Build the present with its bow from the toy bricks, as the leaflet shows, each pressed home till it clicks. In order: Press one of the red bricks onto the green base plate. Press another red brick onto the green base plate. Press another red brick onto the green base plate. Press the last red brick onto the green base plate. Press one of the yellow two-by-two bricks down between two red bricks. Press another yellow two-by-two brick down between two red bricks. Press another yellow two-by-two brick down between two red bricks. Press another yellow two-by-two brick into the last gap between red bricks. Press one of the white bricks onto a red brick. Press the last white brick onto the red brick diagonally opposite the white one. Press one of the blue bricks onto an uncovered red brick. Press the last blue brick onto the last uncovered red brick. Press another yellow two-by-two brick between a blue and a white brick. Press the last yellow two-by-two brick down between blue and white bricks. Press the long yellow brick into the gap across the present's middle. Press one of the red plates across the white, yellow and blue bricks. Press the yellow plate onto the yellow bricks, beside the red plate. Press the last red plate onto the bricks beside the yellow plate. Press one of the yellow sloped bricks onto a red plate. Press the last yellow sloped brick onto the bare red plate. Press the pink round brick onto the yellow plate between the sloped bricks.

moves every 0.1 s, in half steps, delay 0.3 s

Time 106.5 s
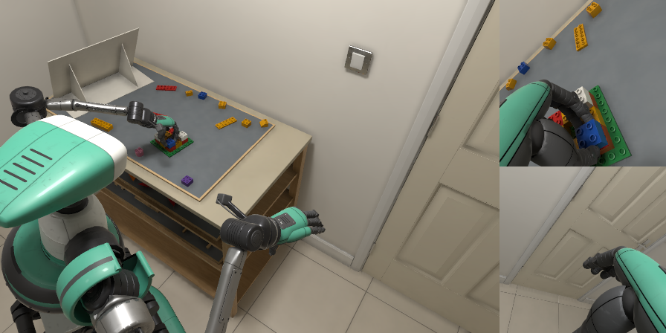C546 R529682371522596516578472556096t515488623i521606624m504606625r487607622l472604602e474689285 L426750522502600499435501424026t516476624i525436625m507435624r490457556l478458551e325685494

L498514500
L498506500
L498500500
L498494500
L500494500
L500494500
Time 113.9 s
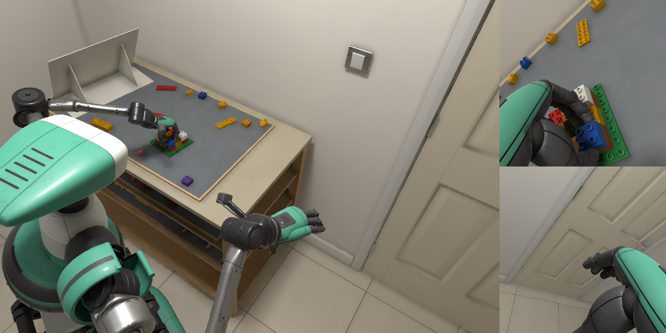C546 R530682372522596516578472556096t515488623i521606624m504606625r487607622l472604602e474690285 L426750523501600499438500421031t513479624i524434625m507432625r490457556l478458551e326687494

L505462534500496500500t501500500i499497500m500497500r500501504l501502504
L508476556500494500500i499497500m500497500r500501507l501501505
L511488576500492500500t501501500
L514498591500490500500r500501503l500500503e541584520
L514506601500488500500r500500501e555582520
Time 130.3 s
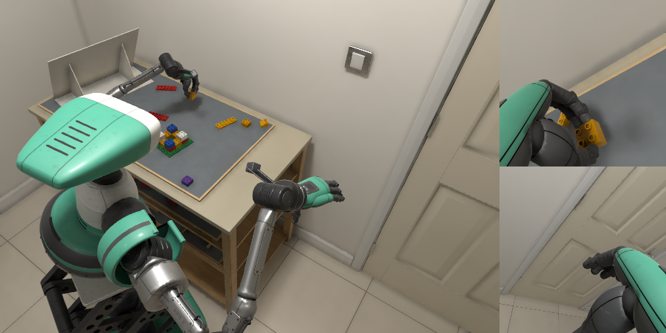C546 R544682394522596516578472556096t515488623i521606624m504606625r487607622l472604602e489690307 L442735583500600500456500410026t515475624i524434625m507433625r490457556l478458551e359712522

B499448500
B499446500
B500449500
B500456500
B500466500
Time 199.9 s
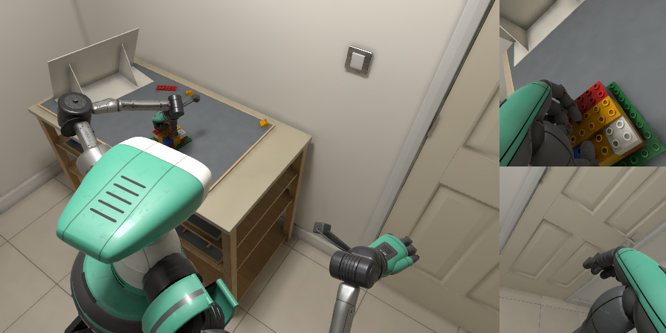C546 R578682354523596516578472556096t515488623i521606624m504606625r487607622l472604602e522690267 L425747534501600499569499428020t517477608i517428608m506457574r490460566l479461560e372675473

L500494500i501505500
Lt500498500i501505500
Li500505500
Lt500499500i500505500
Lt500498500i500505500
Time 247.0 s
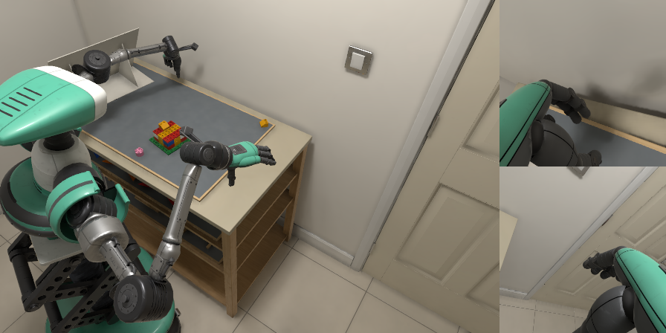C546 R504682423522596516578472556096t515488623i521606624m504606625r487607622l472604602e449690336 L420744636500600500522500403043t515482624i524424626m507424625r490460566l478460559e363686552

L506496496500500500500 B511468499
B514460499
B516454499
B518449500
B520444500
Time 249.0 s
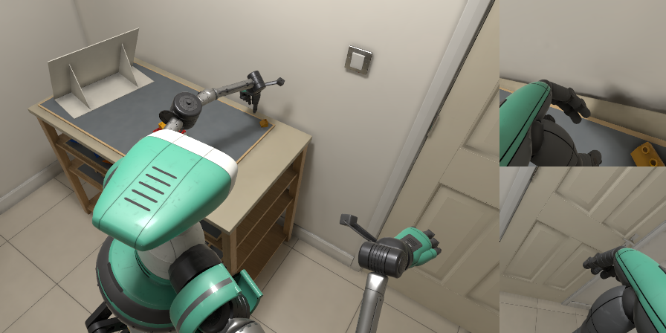C546 R595682356522596516579473556096t515488623i521606624m504606625r487607622l472604602e541690269 L513744570500600500521500402043t515482624i524424626m507424625r490460566l478460559e457686486

B504488500
hold
hold
hold
hold
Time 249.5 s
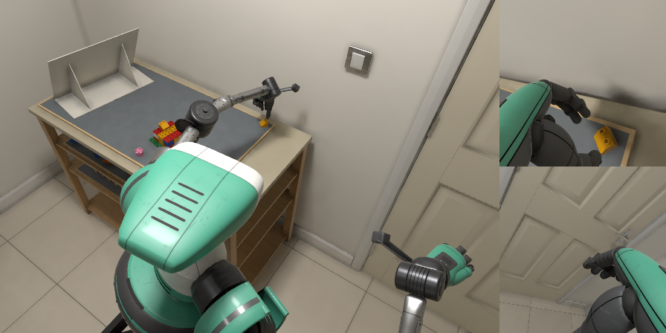C546 R605682349522596516579473555096t515488623i521606624m504606625r487607622l472604602e549690263 L523744563500600500521500402043t515482624i524424626m507424625r490460566l478460559e465686480

hold
L500508500
L498520504500498500500
L498536506
L500544506500498500500
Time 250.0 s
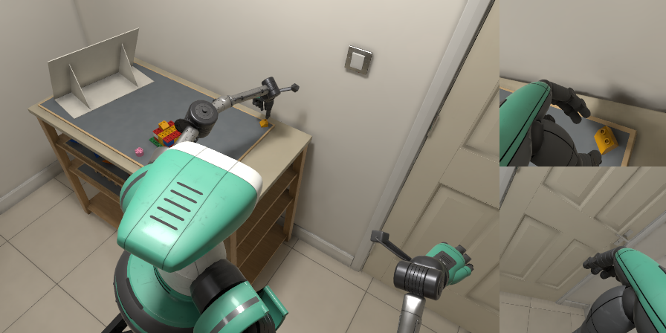C546 R605682349523596516579472555096t515488623i521606624m504606625r487607622l472604602e549690263 L523744563500600500521500402043t515482624i524424626m507424625r490460566l478460559e465686480

L500544504
L500536502t500497500i500504500m500503500
L500526500t500495500i500506500m500505500
L498516500t500495500i500506500
L500508500t500496500i500506500m500505500
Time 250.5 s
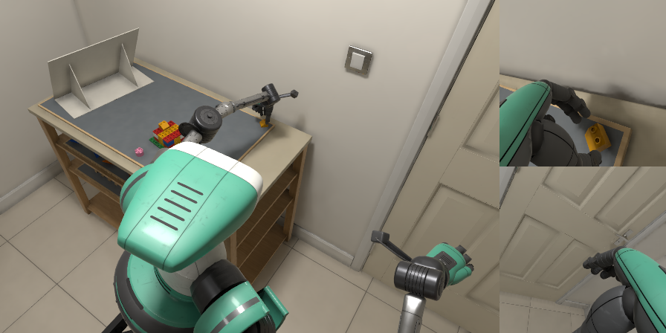C546 R605682350523596516579472555096t515488623i521606624m504606625r487607622l472604602e549690263 L523754564500600500523500403043t515482624i524424626m507424625r490460566l478460559e469692479

L500502500t500496500i500506500m500505500
Lt500496500i500506500m500505500
Lt500501500i500501499m500505500
Lt501491498i499506498m499503499
Lt502480495i499510497m499506497r500500497l500500498
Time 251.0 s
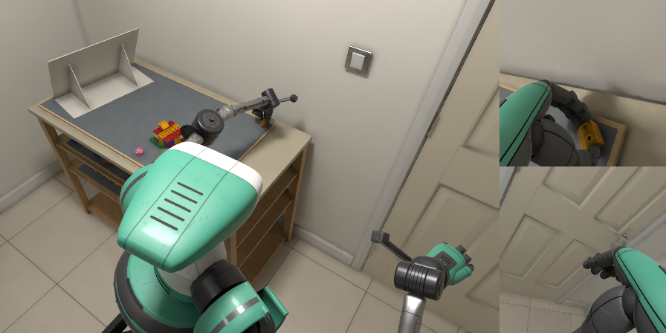C546 R605682350523596516579472555096t515488623i521606624m504606625r487607622l472604602e549690263 L523757564500600500523500403029t515477625i524433626m507432625r490460566l478460559e469693479

Lt502472491i498513496m499510495l501500497
Lt502474492r500500497
Li498514496m500511496r500500497l501499498
Lr500500497l500500498
Lr500500497l500500498
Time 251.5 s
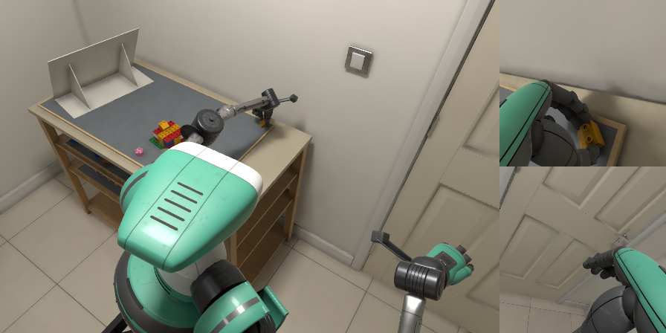C546 R605682350523596516579472555096t515488623i521606624m504606625r487607622l472604602e549690263 L523757564500600500523500403026t515475624i524434625m506433625r490460563l479460557e469693479

L498500500
Lt503474492r500499497l500499498
hold
hold
L500490500r499499499l500499498
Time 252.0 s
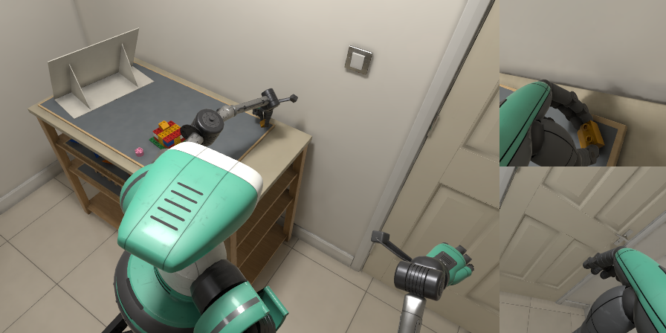C546 R605682350523596516579472555096t515488623i521606624m504606625r487607622l472604602e549690263 L523757564500600500523500403026t515475624i524434625m507434625r490460559l479460554e469693479

L498478500
L500460500
L500444498r500499499
L498428498
L492422498500502500500e480458503
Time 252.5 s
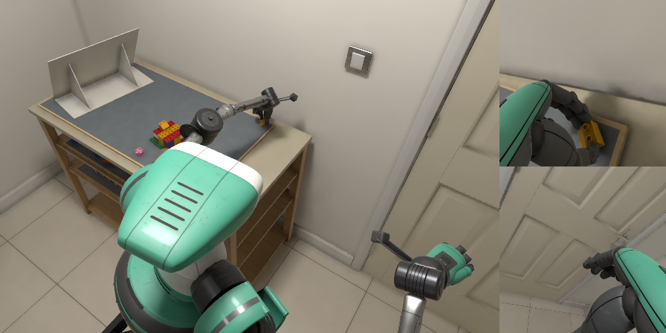C546 R605682350523596516579472555096t515488623i521606624m504606625r487607622l472604602e549690263 L523755564500600500523500403026t515475624i524434626m507433625r490458557l478458551e468692480

L480428493500506500500e458452510
L463442486500510500500
L437464479498516500500
L419484474498524500500
L407496468498528500500
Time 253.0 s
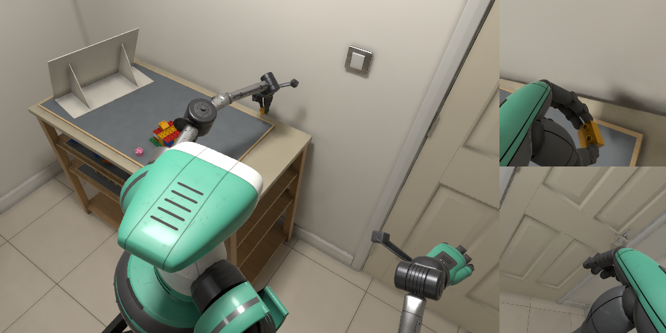C546 R605682350523596516579472555096t515488623i521606624m504606625r487607622l472604602e549690263 L521738564500600500521500402026t515475624i524434626m507433625r490458556l478458551e462683481

L402498464498530500500
L400500464498530500500
L398502464498530500500
L396502465498530500500
L396502463500530500500
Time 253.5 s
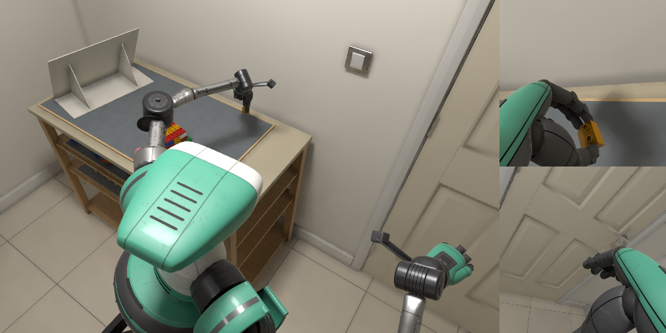C546 R605682350523596516579473555096t515488623i521606624m504606625r487607622l472604602e549690263 L500732556500600500500500400026t515475624i524434626m507433625r490458556l478458551e428681483

L396502463500530500500
L396502465498530500500
L396502467498532500500e433570435
L396500465498532502500
L396500465498530500500
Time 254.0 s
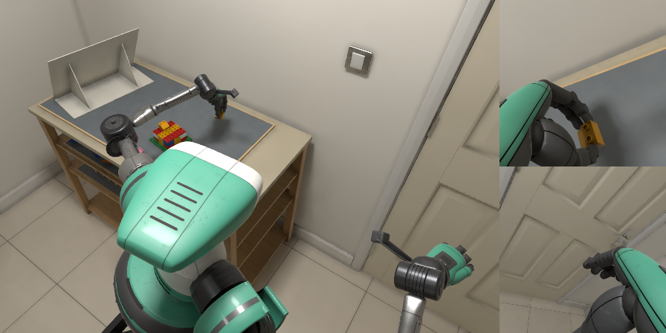C546 R605682350523596516579472555096t515488623i521606624m504606625r487607622l472604602e549690263 L471732546501600501471501404026t515475624i524434626m507433625r490458556l478458551e394701468

L396502465498530500500e461548436
L403504468500528500500e471542443
L413508470500526502500e478534449
L431516477498520502500e484524461
L449524482498514500500
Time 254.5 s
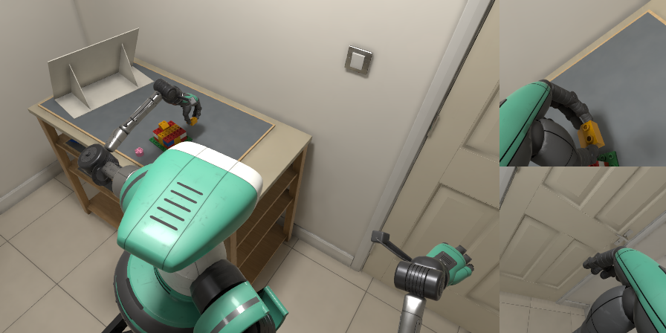C546 R605682350523596516579472555096t515488623i521606624m504606625r487607622l472604602e549690263 L446732537501600500448501415026t515475624i524434626m507433625r490458556l478458551e384713454

L472530491498508500500
L488530497
L498524500
L500516500
hold
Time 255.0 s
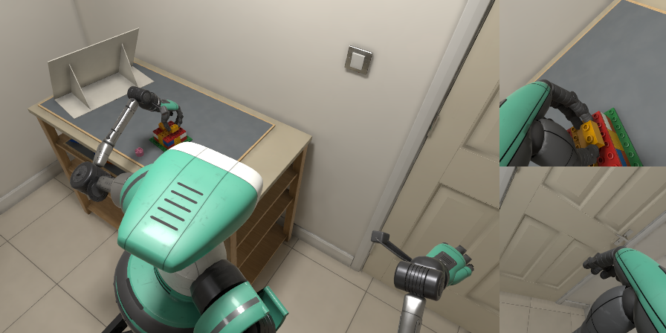C546 R605682350523596516579472555096t515488623i521606624m504606625r487607622l472604602e549690263 L430738532500600500434500425026t515475624i524434626m507433625r490458556l478458551e380720443

hold
hold
L502500500
L504502502502500498500
L504504502
L502504500
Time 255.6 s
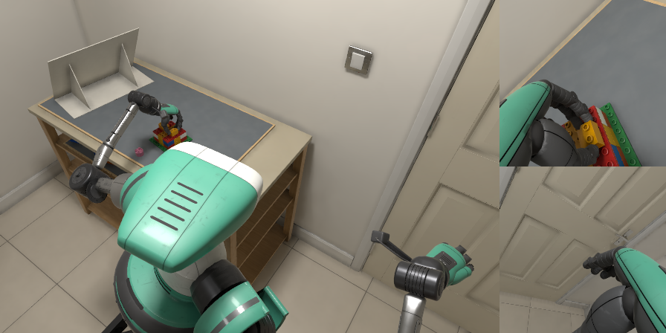C546 R605682350523596516579472555096t515488623i521606624m504606625r487607622l472604602e549690263 L429741532500600500434500425026t515475624i524434626m507433625r490458556l478458551e380720443

L502504500
L500506500
L500510500
L500510500
L498514500
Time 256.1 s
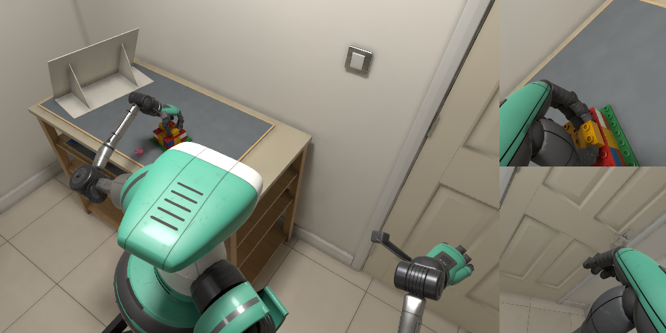C546 R605682350523596516579472555096t515488623i521606624m504606625r487607622l472604602e549690263 L430742532501600501434501425026t515475624i524434626m507433625r490458556l478458551e380721442

L498518502
L498520502498500500500e504510498
L498520502
L498524500
L498526500t504474492r500499500
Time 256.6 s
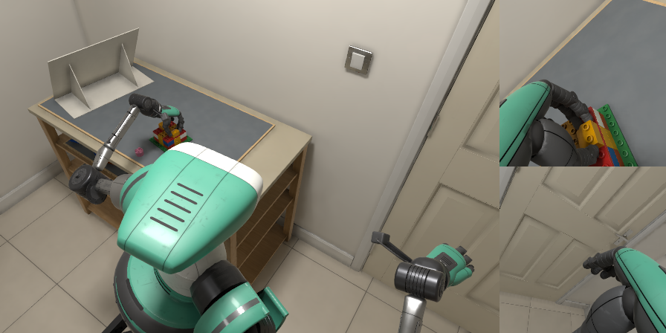C546 R605682349523596516579472555096t515488623i521606624m504606625r487607622l472604602e549690263 L431743532501600501434502425026t515475624i524434626m507434625r490458556l478458551e379721442

L498528500t503475492
hold
hold
L498514502t502481495i499511497m499508497
L498502500t501493499i500504499m500503499
L498502500t500501500i500499500m500499500
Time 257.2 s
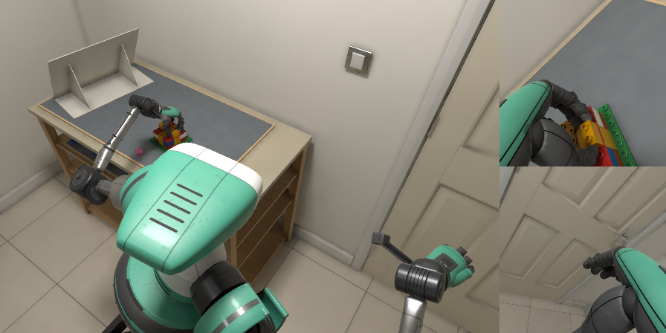C546 R605682349523596516579472555096t515488623i521606624m504606625r487607622l472604602e549690263 L431744532502600502434502425026t514475624i523435625m507434624r490457556l478458551e380722442

L500502500t500501500i500499500
L498496500t500501500i500498500m500498500
L498486500t500501500i500498500m500498500
L500472500t500504500i499494500m500495500r500501501l500501501
L498462498r500500503e502494510
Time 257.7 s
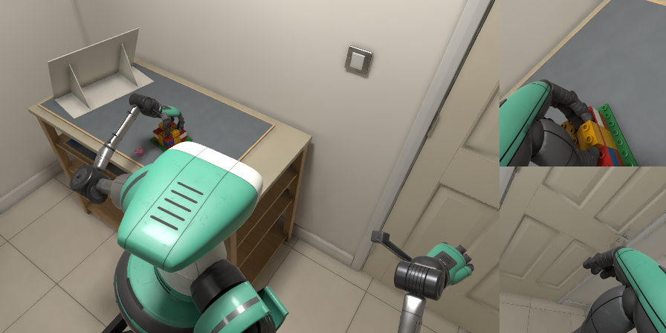C546 R605682350523596516579472555096t515488623i521606624m504606625r487607622l472604602e549690263 L431743532501600500434501425030t515477624i524433625m506432625r490457556l478458551e380721442

L486458493t500502500i500496500r500501504l501502505e502498506
L471460487t500501500i500498500m500498501r500503505l501501504
L451470478t500501500i500498500m500497501r500503504
L431482471500502500500i500498500r500502503l500500502
L414492466r500500502e490516462
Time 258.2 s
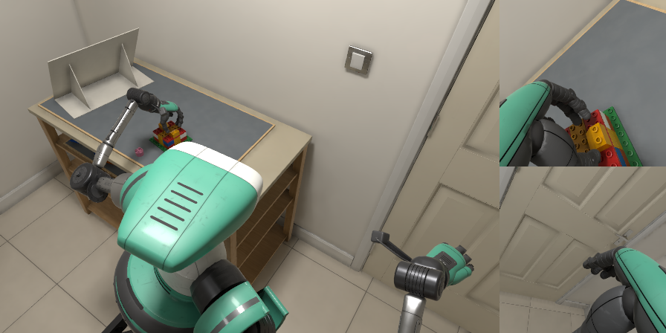C546 R605682350523596516579472555096t515488623i521606624m504606625r487607622l472604602e549690263 L428735531501600500434501425039t514481624i523426626m506427625r490458560l479460554e380720443

L408498462498502502500r500500502l500500502e490516458
L412506464e492514462
L422514467r500500502l500500502
L439526475r500499501
L457538482r500499501
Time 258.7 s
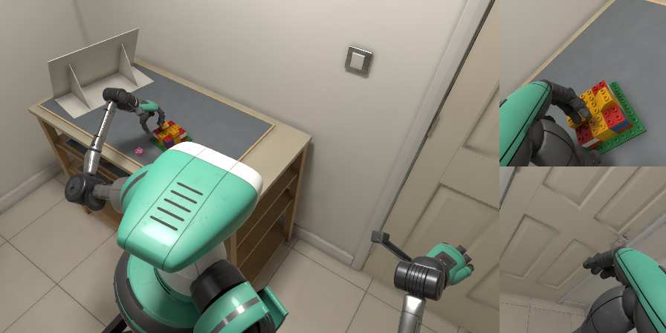C546 R605682350523596516579472555096t515488623i521606624m504606625r487607622l472604602e549690263 L411732524501600501433501425042t514482624i523424626m507424626r490461564l478460557e377723435

L477546489
L492546496
L498534500
L500522500e506512496
L500510500
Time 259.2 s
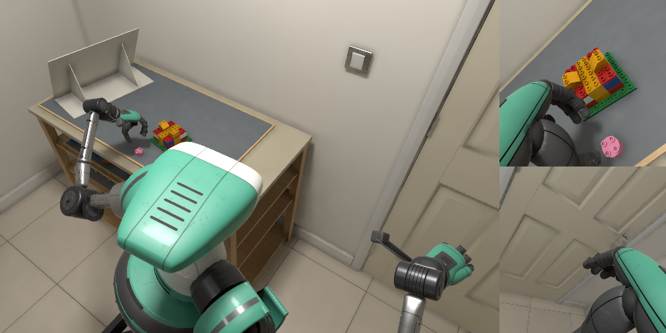C546 R605682349523596516579472555096t515488623i521606624m504606625r487607622l472604602e549690263 L396739517500600500433500426042t514482624i523424626m507424626r490460566l478460559e376726426

hold
hold
hold
L500506498
L500512498e493492488
L498514500502502500500e465438470
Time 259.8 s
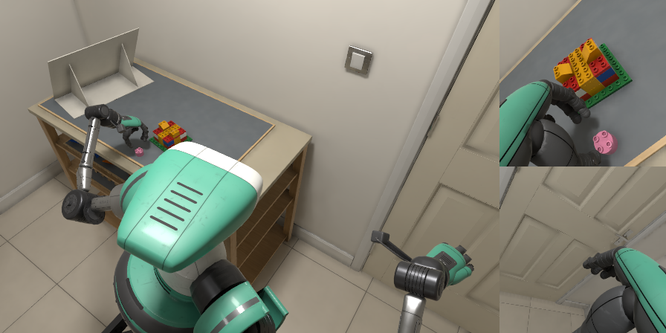C546 R605682350523596516579472555096t515488623i521606624m504606625r487607622l472604602e549690263 L396745517500600500433500426042t514482624i523424626m507424626r490460566l478460559e377728425

L496516498502500500500e444378462
L494530496500496500500e455370468
L496538496t501497500i500504500m500504500e477416481
L498536500t501495500i500505500m500506500
L498526500i500506500m500506500
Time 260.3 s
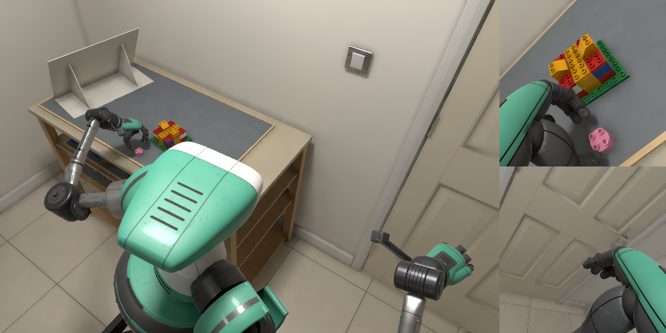C546 R605682349523596516579472555096t515488623i521606624m504606625r487607622l472604602e549690263 L396750517500600500433500426042t514482624i523424626m507424626r490460566l478460559e369709418

L498514500t500496500i500506500m500506500
Lt500496500i500506500m500506500
Li500506500m500506500
Lt500501500i500501500m500506500
Lt500495499i500504499m500503499
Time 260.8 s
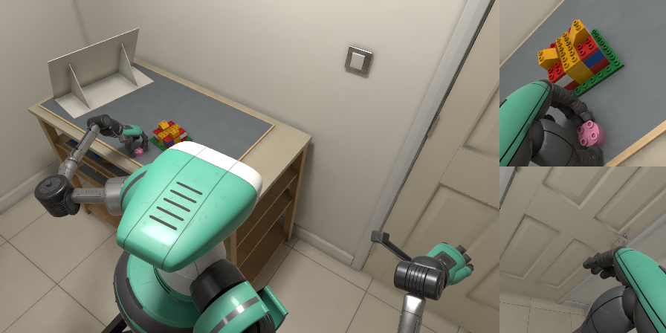C546 R605682350523596516579472555096t515488623i521606624m504606625r487607622l472604602e548689263 L396756517501600500434500425028t515476624i523432626m506433626r490460566l478460559e368706418

L500500500t501483496i499508498m499506497r500500498l501500498
Lt502479494i499509497m499507496r500500497
Lt502481495i499509497r500500497l501500497
L500498500t502481495i499511497m500508497r500500497
L500488500r500500497l500500498
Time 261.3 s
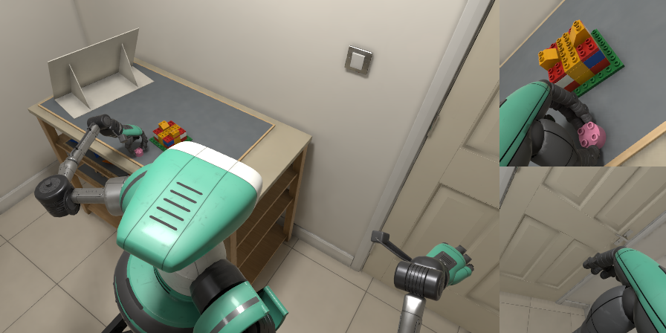C546 R605682350523596516579472555096t515488623i521606624m504606625r487607622l472604602e548689263 L396755517500600500434500425024t515475624i524435626m506436625r490460564l479460558e368706417

L500474500i498511497r500500497l500500498
L500454500
L500438500r500500497l500499498
L504424502
L510420508r500499498l500499498
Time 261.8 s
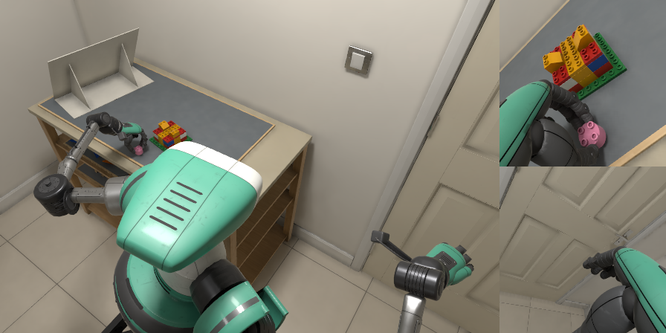C546 R605682350523596516579472555096t515488623i521606624m504606625r487607622l472604602e548689263 L396750517500600500434500425024t515475624i524435626m506437625r490460560l479460554e368704418

L525430519
L541448532
L560470547r499499499l500499499
L575486559500502500500
L581496565
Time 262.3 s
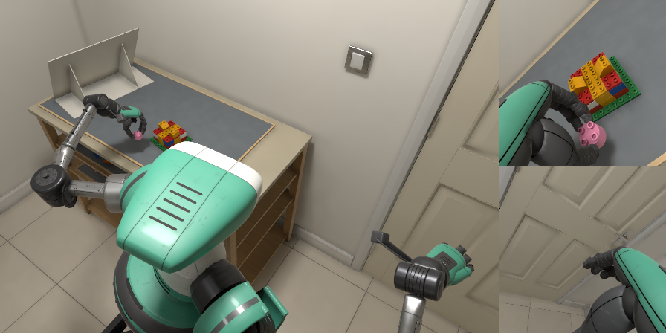C546 R605682349523596516579472555096t515488623i521606624m504606625r487607622l472604602e548689263 L399733519500600500434500425024t515475624i524435626m506437625r491459557l478459552e368699421

L579504561t502480495i498512497m500508497r500498499e525494573
L564514549t502477493i498513496m500509496e522500555
L546522534t502475492i498514495m500511495e518502539
L525530519t503474491i498515495
L510530508
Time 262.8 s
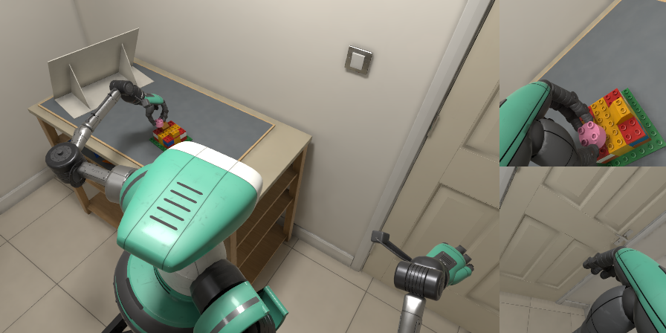C546 R605682350523596516579472555096t515488623i521606624m504606625r487607622l472604602e549690263 L420732536500600499433500426024t515474624i524435626m506437625r490457556l478458551e373695441

L502524502m499511496
L500514500
L500508500
hold
hold
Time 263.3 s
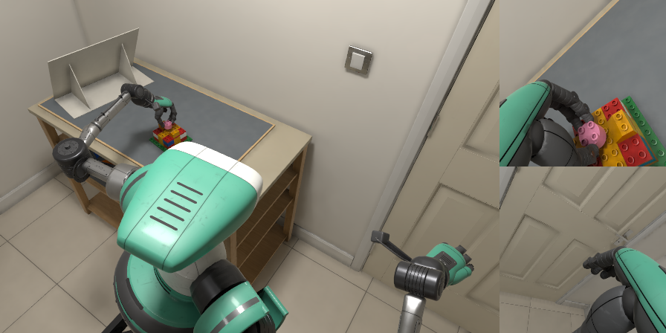C546 R605682350523596516579472555096t515488623i521606624m504606625r487607622l472604602e549690263 L424738538500600500433500426023t515474624i525435626m506437625r490457556l478458551e375695444

hold
L502502498500498500500
L502508496
L502510498500498498500
L500508500
L498508500
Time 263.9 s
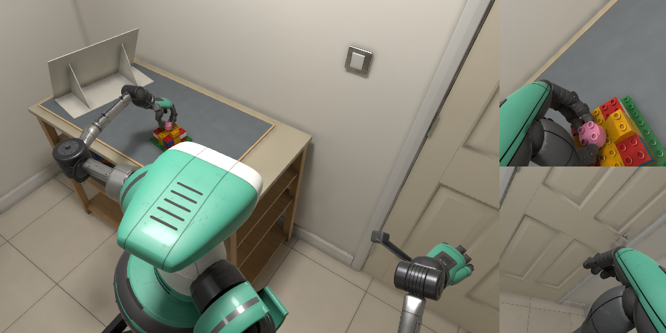C546 R605682350523596516579472555096t515488623i521606624m504606625r487607622l472604602e549690263 L424739538501600500433500425023t515474624i525435626m506437625r490457556l478458551e374695444

L498508500
L500508500
L500510500
L500510498
L500512498
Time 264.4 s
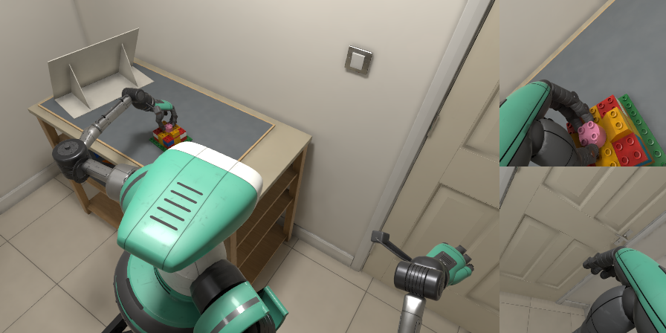C546 R605682350523596516579472555096t515488623i521606624m504606625r487607622l472604602e549690263 L424742538501600500434501425023t515474624i525435626m506437625r490457556l478458551e374695444

L500516500500500502500
L500520500
L500522500
L500522500
L500522500t505474492i497515495m500510496
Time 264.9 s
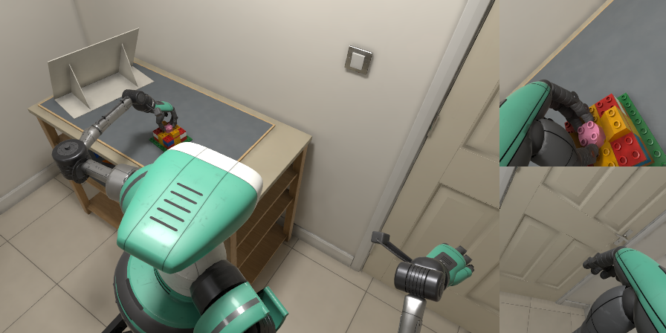C546 R605682349523596516579472555096t515488623i521606624m504606625r487607622l472604602e549690263 L424743538501600501434501425023t515474624i525435625m506437625r490457556l478458551e374696443

Lt503474492i497513496m500511495
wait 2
L500512500t501487497i499507498m500506498
L500504500t501500500i501500500m500501500
L500502500t500501500i500499500m500499500
L500500498t500501500i500498500m500498500
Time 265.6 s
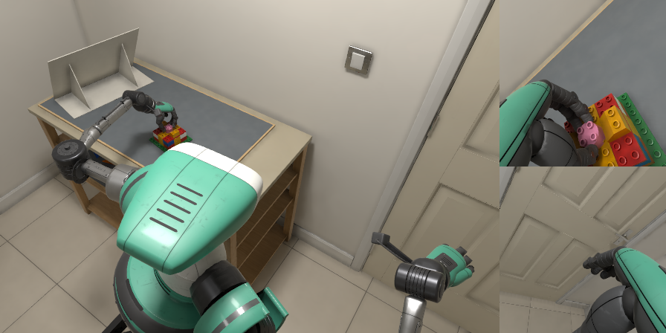C546 R605682349523596516579472555096t515488623i521606624m504606625r487607622l472604602e549690263 L424743538501600501434502425024t514475624i524435625m506437625r490457556l478458551e374696443

L500496498t500501500i500498500m500498500
L500488498t500502500i500497500m500498500
L500474500t500505500i500493500m500491500r500502504l501502502
L500462498t500504500i499494500m500492500r500501503l500501503
L502450490t501501500r500502506l500502505
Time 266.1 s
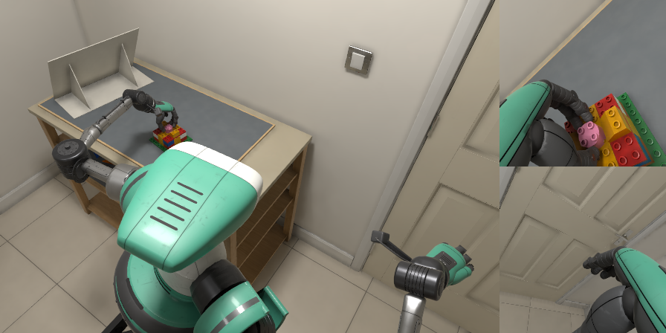C546 R605682349523596516579472555096t515488623i521606624m504606625r487607622l472604602e549690263 L424742538501600500434501425030t514478624i525432625m506434625r490457556l478458551e374695443

L503442480t501501500i499498500m500497500r500501505l500501504e496498490
L506436466t500506500i500493500m500493500r500500504
L508434454t500512500i500488500m500488500r500500502l501500502
L509434442t500514500i500486500m500486500r500500502
L513436435498500498500l500500502
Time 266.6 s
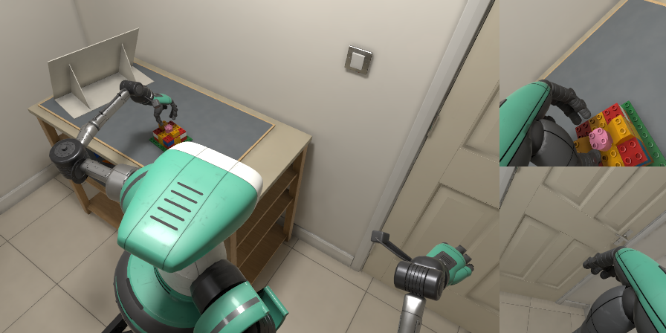C546 R605682350523596516579472555096t515488623i521606624m504606625r487607622l472604602e549690263 L424731535501600500434501425041t515482624i523425625m506425625r490459563l478460557e374694442

L511444439r500500502
L510454450l500500501
L506468466
L505480478
L502490490
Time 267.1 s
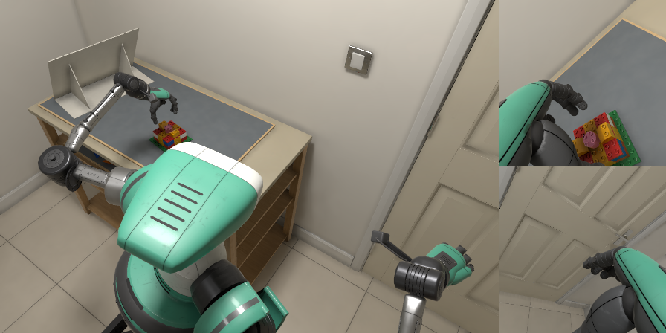C546 R605682349523596516579472555096t515488623i521606624m504606625r487607622l472604602e549690263 L427715520501600500434501425071t515496624i524410626m506410625r490459566l478461559e370692433

hold
L500500500
hold
hold
hold
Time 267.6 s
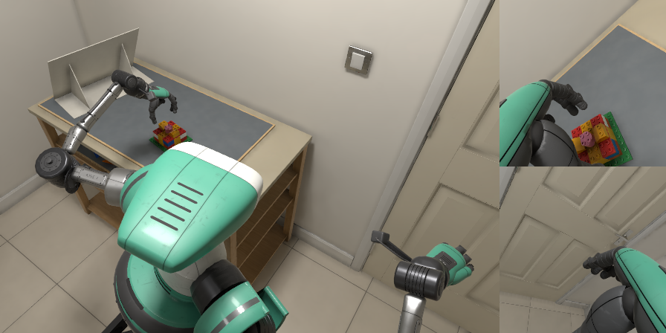C546 R605682350523596516579472555096t515488623i521606624m504606625r487607622l472604602e549690263 L428711516501600500434501425072t515497624i524410626m506410625r490459566l478461559e370691431

hold
hold
hold
hold
hold
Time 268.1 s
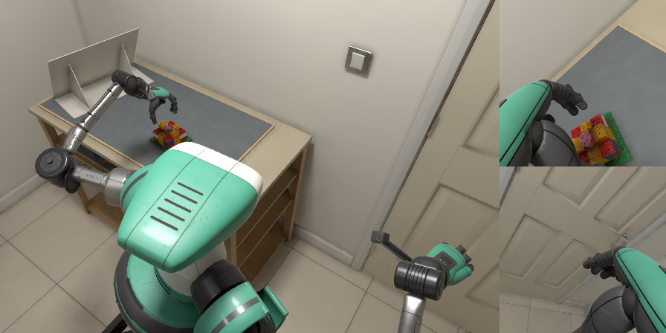C546 R605682350523596516579472555096t515488623i521606624m504606625r487607622l472604602e549690263 L428711516501600500434501425072t515497624i524410626m506410625r490459566l478461559e370691431

hold
hold
hold
hold
hold
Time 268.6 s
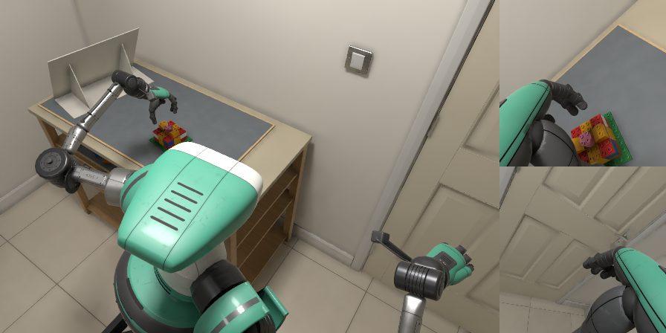C546 R605682350523596516579472555096t515488623i521606624m504606625r487607622l472604602e549690263 L428711516501600500434501425072t515497624i524410626m506410625r490459566l478461559e370691431

done
